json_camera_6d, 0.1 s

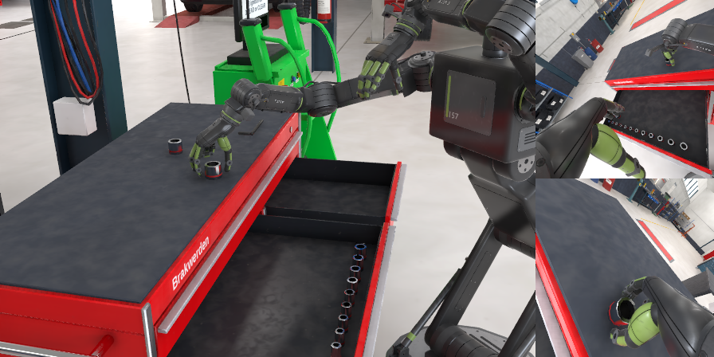R -147 -25 1676, 4 92 38, -97 13 -21, 58, tips 15 11 124, 24 83 125, 6 83 125, -10 41 66, -22 39 60. L 272 -215 1497, 3 92 38, 87 -22 45, 96, tips 15 12 123, 21 -106 124, 4 -106 125, -13 -107 122, -28 -104 102. Camera 1606, -3 -92 -38
{"right": {"position": [-0.147, -0.025, 1.676], "rotation": [0.244, 0.363, -0.899, -0.969, 0.126, -0.212], "gripper": 0.058, "thumb": [0.015, 0.011, 0.124], "index": [0.024, 0.083, 0.125], "middle": [0.006, 0.083, 0.125], "ring": [-0.010, 0.041, 0.066], "little": [-0.022, 0.039, 0.060]}, "left": {"position": [0.272, -0.215, 1.497], "rotation": [-0.495, -0.318, 0.809, 0.868, -0.217, 0.446], "gripper": 0.096, "thumb": [0.015, 0.012, 0.123], "index": [0.021, -0.106, 0.124], "middle": [0.004, -0.106, 0.125], "ring": [-0.013, -0.107, 0.122], "little": [-0.028, -0.104, 0.102]}}

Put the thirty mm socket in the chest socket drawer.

{"right": {"position": [-0.147, -0.025, 1.676], "rotation": [0.244, 0.363, -0.899, -0.969, 0.127, -0.212], "gripper": 0.049, "thumb": [0.015, 0.016, 0.124], "index": [0.024, 0.078, 0.125], "middle": [0.006, 0.078, 0.125], "ring": [-0.010, 0.041, 0.066], "little": [-0.021, 0.039, 0.060]}, "left": {"position": [0.272, -0.215, 1.497], "rotation": [-0.495, -0.319, 0.808, 0.868, -0.216, 0.446], "gripper": 0.096, "thumb": [0.015, 0.012, 0.123], "index": [0.021, -0.106, 0.124], "middle": [0.004, -0.106, 0.125], "ring": [-0.013, -0.107, 0.122], "little": [-0.028, -0.104, 0.102]}}
